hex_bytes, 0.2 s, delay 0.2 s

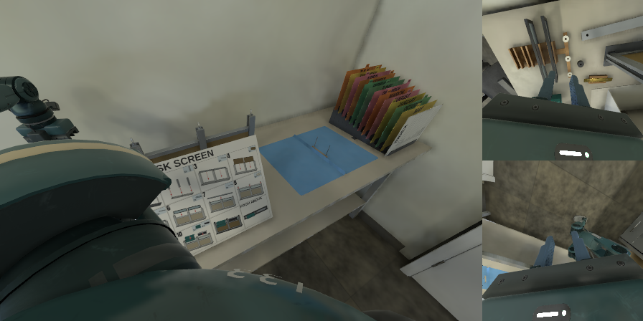R 442 279 -140, 0 100 0, -42 0 -91, 34. L -546 364 426, 1 100 0, 99 -1 10, 29. Base. Head 41 42. Camera 569, 0 67 74, 100 0 0

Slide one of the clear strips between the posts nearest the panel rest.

800800800800800800B077DE6939C07EC7F6655BC1800800800800800
